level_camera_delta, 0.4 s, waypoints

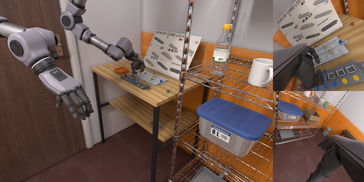R -206 303 479, 0 100 0, 94 0 -35, 96, tips 15 -12 123, 26 105 124, 5 106 125, -16 106 122, -40 102 103. L 6 411 1050, 1 100 0, -62 0 -78, 9, tips 15 -29 108, 22 -64 110, 5 -44 74, -11 -40 66, -27 -38 60. Base. Camera 1273, 0 45 89, 100 1 0

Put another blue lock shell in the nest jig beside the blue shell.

R501500500t500500500i500500500r500500500 L631504487500467501501t500500500i500500500m500500500r500500500l500500500 B500500500
